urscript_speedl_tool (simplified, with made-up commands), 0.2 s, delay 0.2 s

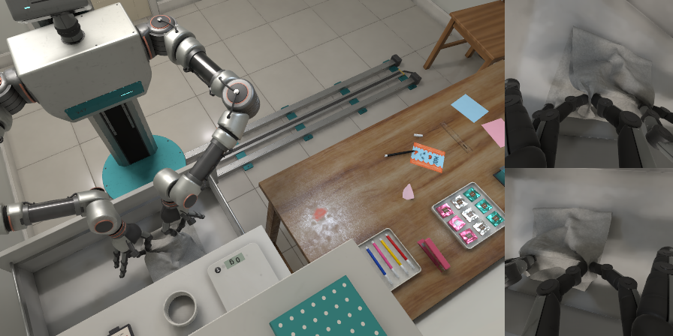R -352 1164 336, 29 95 -13, -72 13 -68, 0, tips 0 -10 145, 23 100 132, 0 7 145, -23 99 132. L -254 1171 408, -4 95 -31, -67 -26 -70, 1, tips 0 11 145, 23 -99 132, 0 -7 144, -23 -64 146. Base. Camera 1857, 1 87 49, 100 -1 0

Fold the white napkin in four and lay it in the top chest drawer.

right: speedl(in_tool([-0.016, 0.005, 0.004, 0.02, -0.03, 0.00]), a=5)
right: rq_move(255)
right: set_thumb([0.000, 0.000, 0.000])
right: set_index([0.000, 0.000, 0.000])
right: set_middle([0.000, 0.000, 0.000])
right: set_ring([0.000, 0.000, 0.000])
left: speedl(in_tool([-0.028, 0.000, 0.013, 0.00, -0.05, -0.32]), a=5)
left: rq_move(255)
left: set_thumb([0.000, 0.000, 0.000])
left: set_index([0.000, 0.000, 0.000])
left: set_middle([0.000, 0.000, 0.000])
left: set_ring([0.000, 0.000, 0.000])
set_base([0.000, 0.000, 0.00])
